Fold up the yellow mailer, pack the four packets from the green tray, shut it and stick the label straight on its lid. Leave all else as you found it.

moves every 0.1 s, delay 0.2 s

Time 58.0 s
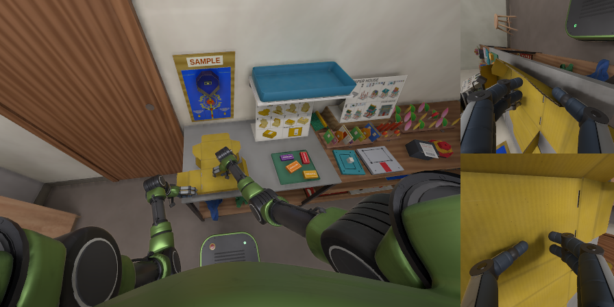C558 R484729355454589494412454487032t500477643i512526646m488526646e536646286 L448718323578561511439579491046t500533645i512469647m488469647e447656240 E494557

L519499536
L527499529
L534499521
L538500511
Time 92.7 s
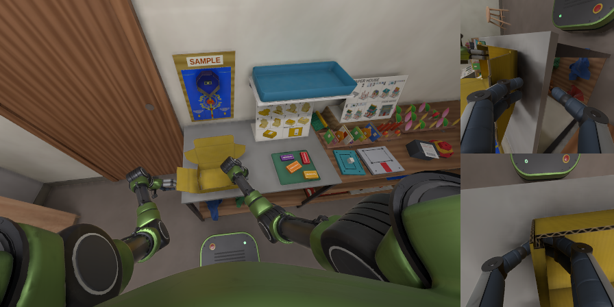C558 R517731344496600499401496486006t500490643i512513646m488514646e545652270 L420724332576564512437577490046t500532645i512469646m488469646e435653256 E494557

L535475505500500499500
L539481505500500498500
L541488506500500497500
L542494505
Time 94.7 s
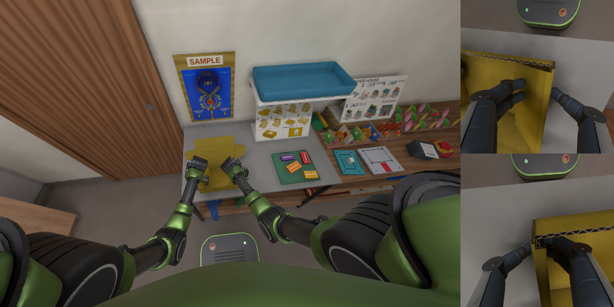C558 R517731344496600499401496486003t500492642i512512645m488512645e545652270 L460723336515599502402515484037t500529645i512474646m488474646e451654253 E494557

Rt500526482i500481492 L496510498499500505500t500495500i500502500m500504500
L495508498499500502500i500503500
L494505498500500498500i500504500m500505500
L493503498501500495500t500496499i500505499m500506499
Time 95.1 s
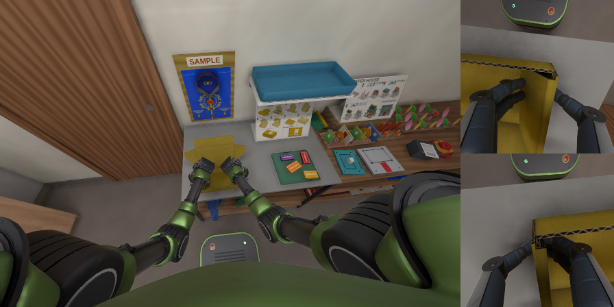C558 R517731344496600499401496486003t500492642i512512645m488513645e544652270 L459726335507600501402507484034t500526644i512474646m488475646e452654255 E494557

L493501498501500493500t500494499i500505499m500507499
L494500499501500492500t500494499i500506499m500508499
L494500499501500492500t500494499i500506499m500508498
L494500499501500493500t500494499i500507499m500509498
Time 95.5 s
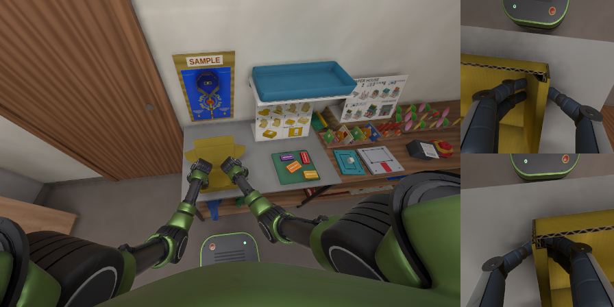C558 R517731344496600499401496486003t500492642i512512645m488513645e545652270 L457727335513599502402513484026t500521644i512477646m488478646e450654253 E494557

L495501498501500494500t500494498i500508498m500510497
L496501499501500495500t500494498i500510498m500512497
L497501499501500496500t500494498i500511497m500513496
L497500499500500497500t500494498i500512497m500514496
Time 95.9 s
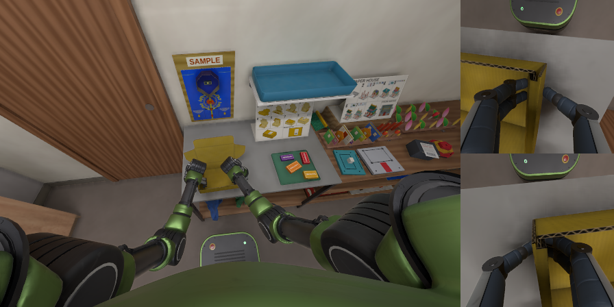C558 R517731344495600499401495486003t500492642i512512645m488513645e544652270 L456727335523597503404523485020t500516643i512478646m488479646e449655251 E494557

Lt500493498i500513497m500515496
Li500514496m500515495
Lt500492497m500516495
Lt500491496i500515495
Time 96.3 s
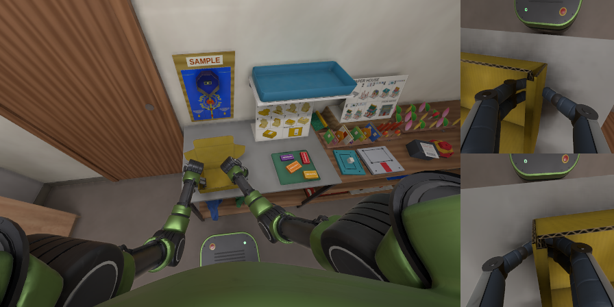C558 R517731344495600499401495486003t500492642i512512645m488513645e544652270 L456727335525597503405526485019t500515643i512479646m488479647e449655251 E494557

L498501499t500490496m500517494
Li500516494m500518494
L497500499501500498500t500489496i500517494m500518493
L497500499501500495500m500519493
L497500499501500493500t500488495i500518494
L497499499501499493500t500487494i500518493m500520492
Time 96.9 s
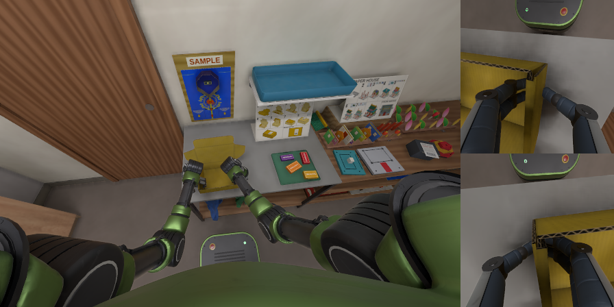C558 R517731344495600499401495486003t500492642i512512645m488513645e544652270 L456727335528596504405528485018t500515643i512479646m488479647e449655250 E494557

hold
Lt500486494i500520492m500521491
hold
Lt500486494i500521492m500523491
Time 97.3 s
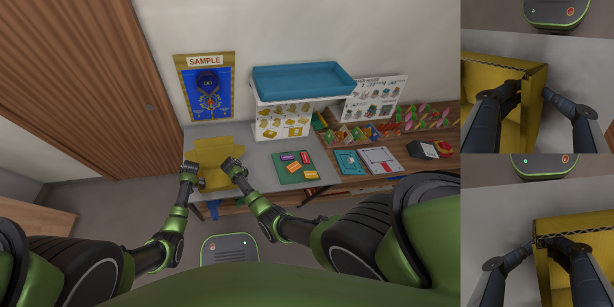C558 R517731344495600499401495486003t500492642i512512645m488513645e545652270 L456727334533594505407533485017t500514642i512480646m488480647e448655249 E494557

Lt500484493i500521492m500522491
Lt500483492
Lt500481492m500520492
Rt500526481i500481493m500483493 Lt500481491i500518492
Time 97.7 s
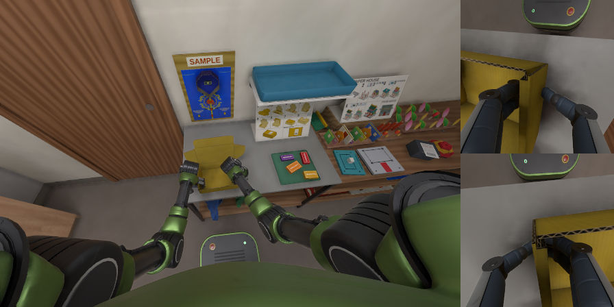C558 R517731344495600499401495486003t500492642i512512645m488513645e545652270 L456727334533594505407533485010t500513642i512485645m488486645e448655249 E494557

Lt500480491i500518492m500520492
L499499499501500498500t500479490i500519492m500520491
L499499499501500495500
L499499499501500493500t500479489i500518492m500519491
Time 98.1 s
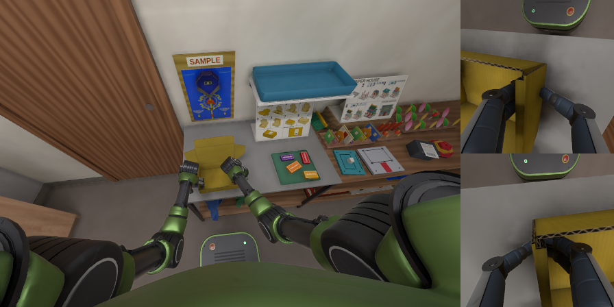C558 R517731344495600499401495486003t500492642i512512645m488513645e545652270 L455727334534594505407534485004t500510642i512489644m488490645e448655249 E494557

L499498500501500493500
L500498500501500495500
Lt500479489i500519490m500521490
hold
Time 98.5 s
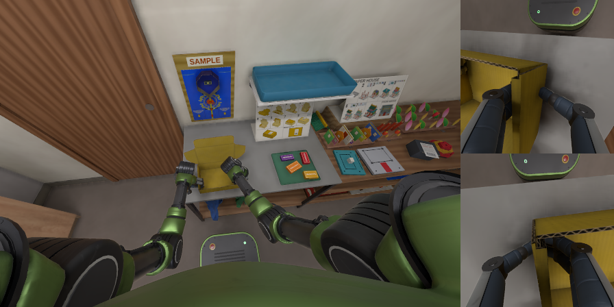C558 R517731344495600499401495486003t500492642i512512645m488513645e545652270 L455727334541591506410542485004t500510641i512489645m488489645e448655248 E494557

hold
Rt500517490i500489497m500490497 L501499499500500503500
Rt500503499i500498500m500498500 L501500499499500506500
Rt500499500i500501500m500501500 L502501500498500511500
R501501499t500498500i500503500m500503500 L502501500498500515500
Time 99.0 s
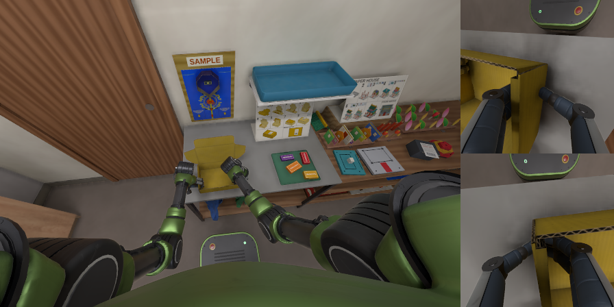C558 R517731344495600499401495486003t500492642i512512645m488513645e545652270 L455727334539592506410540485003t500510642i512489645m488489645e448655248 E494557

L503502500498500517500
L503502500497500518500
R501499498 L502503500497500518500
R501495499500500501500 L502503499497500516500
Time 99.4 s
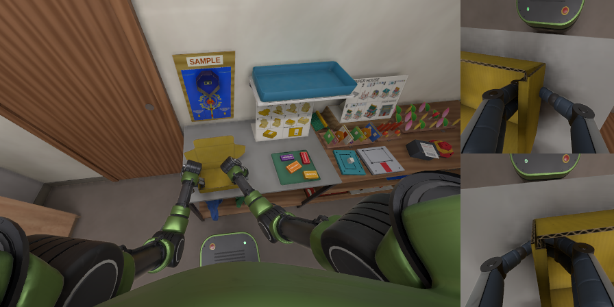C558 R517731344496600499401496486008t500490642i512514645m488515645e545652270 L455728335522597504404522484003t500510642i512490644m488490645e450655251 E494557

R501480499499500506500 L501504499498500511500
R502463500499499511500 L500504499499500506500t500478488i500517493m500519491
R502451500498499515500
R501448501498498517500
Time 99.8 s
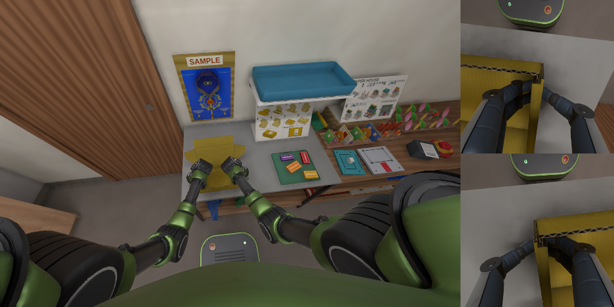C558 R517725344490599499401490486009t500490642i512516646m488516646e547653268 L456728335504600501401504484003t500511642i512491643m488491644e452654255 E494557

R493453505497499518500
R483462511497499518500t500492503i500502501m500502501
R467474520497499517500i500501501m500501501
R455483527497500517500t500493503
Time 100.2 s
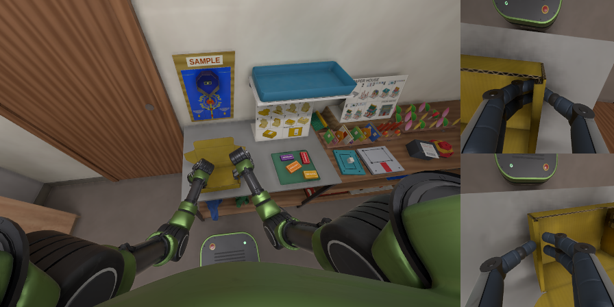C558 R516710345471596496405471485009t500490642i512516646m488516645e549654267 L455728335504600501401504484003t500511642i512491643m488491644e451654255 E494557

R448490528497500518500
R446493524497500519500
R446495516497500520500
R446497510497500521500
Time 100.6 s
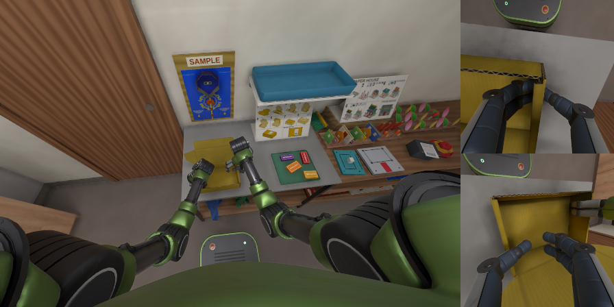C558 R499703354451587492414450486018t500482645i512517647m488518646e545650278 L455728335504600501401504484003t500511642i512491643m488491644e452654255 E494557

R446500502497500522500
R446502497497500522500
R445504494497501521500
R445506493497501519500 Lt500477487i500516494m500518492
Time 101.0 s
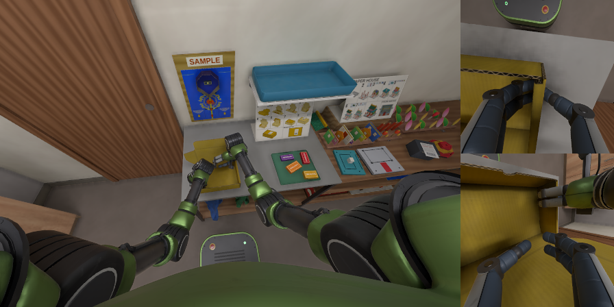C558 R479702357430571488430429489018t500482645i512517647m488517646e541648283 L455728335504600501401504484003t500511642i512491643m488491644e452654255 E494557

R445510492498501514500
R449514492
R464516493500500503500
R481516496 L499505499
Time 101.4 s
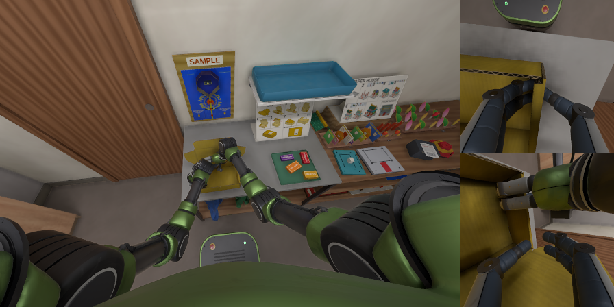C558 R459704355417554486446416492018t500482645i512517647m488517646e536645287 L455728335504600501401504484003t500511642i512491643m488491644e452654255 E494557

R496516499 L500506499
R503515500 L500508499
R505514500 L500509499
R504513500t500494502 L499511499
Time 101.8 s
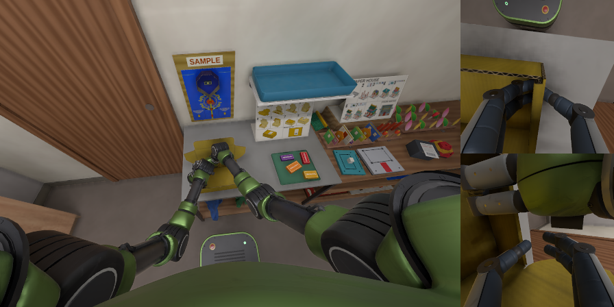C558 R452710354416553486448415492015t500485644i512517647m488517646e533643289 L456728335504600501401504484003t500511642i512491644m488491644e452654255 E494557

R503511500t500490503 L499513499499500500500i500517492m500519491
R502509499t500486505 L499514499
R501508499t500483506 L500515499
Rt500480507 L500515498
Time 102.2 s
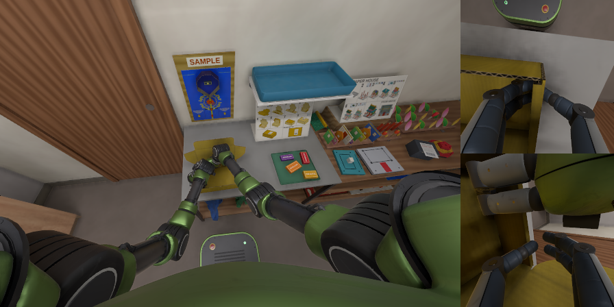C558 R453712355416552487448415491007t500493641i512517647m488517646e533643291 L455728336503600501401503484002t500510642i512490644m488490644e452654257 E494557

Rt500477507
R501508499t500475507
Rt500473508
Rt500470508
Rt500468508
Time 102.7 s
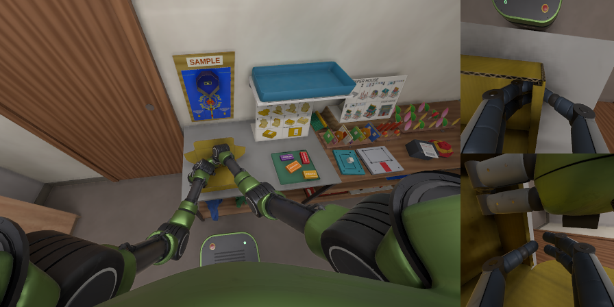C558 R453712355416552487448415491007t500493641i512517647m488517646e533643291 L455729337503600502401503484002t500510641i512490643m488490644e452654257 E494557

Rt500466507 Lt500483492i500513495m500515494
Rt500465507 Lt500494498i500505499m500505499
R502511500t500463506 L500513499t500501500i500500501m500500501
R502512500t500461506 L500510499t500499500i500501500m500501500
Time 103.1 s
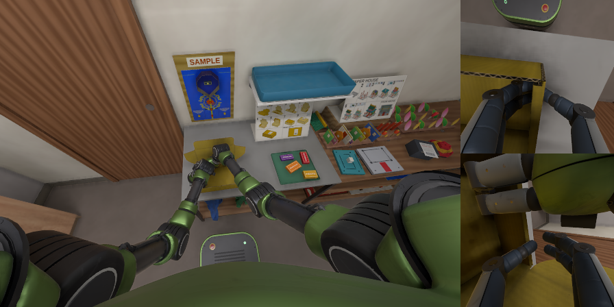C558 R453712356416552487448415491009t500491643i512517647m488517646e533643291 L455729337503600502401503484003t500510641i512490643m488490644e452654258 E494557

R502513500t500459506 L500502500t500499499i500501499m500501499
Rt500458506 L499497500t500498499
L499495500
R500507499 L499494501t500497499i500502499m500502499
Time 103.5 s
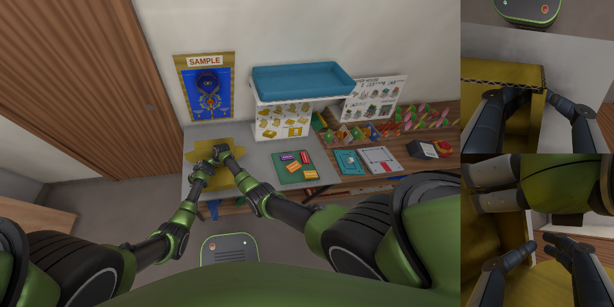C558 R453712355416552486448415492009t500491643i512517647m488517646e533643291 L455731336503600501401503484006t500512642i512489644m488489645e452654257 E494557

R499499499 L499491502i500503499m500503499
R503491500 L499479504500500496500t500497499
R511487501 L498465506501500492500t500497499i500504499m500504499
R531489502500500497500 L497454508502500489500t500496499i500504498m500504498
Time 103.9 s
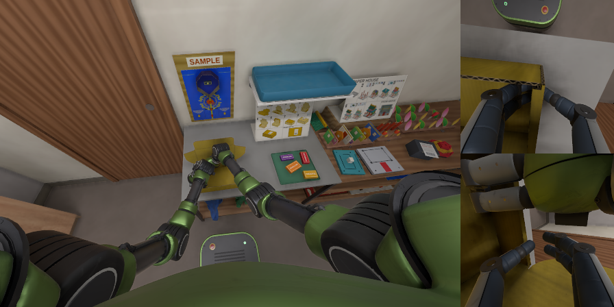C558 R452709355416552486448415492017t500483645i512517647m488517646e533644289 L455728335504600500401504484006t500512642i512488644m488488645e452654256 E494557

R548493503501500495500t500495501i500496500m500496500 L496452510502500489500t500502502i500500501m500502500
R555493503503500490500t500499498i500495500m500495500 L496462517501500492500t500492498i500507498m500509497
R554497501503500484500t500490496i500495500 L495477524t500481491i500516494m500518492
R550500500503500480500t500492497i500495500m500495500 L496490521t500477486i500519491m500521489
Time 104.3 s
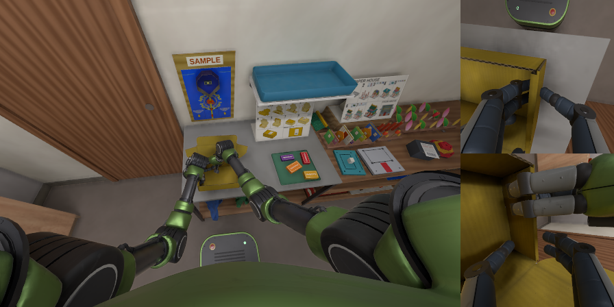C558 R467705355419558487443418491038t500460649i512515647m488515647e540647284 L455711339517598503403518484007t500512643i512488645m488488645e450654254 E494557

R548502500503500478500t500499498i500495500m500495500 Lt500476486i500520491m500523489
R547502499503500477500t500503499i500495500m500495500 Lt500478487
R548502499504500477500t500504500i500495500m500495500 L500500499501500500500t500478488
R548502497504500477500t500505500i500495500m500495500
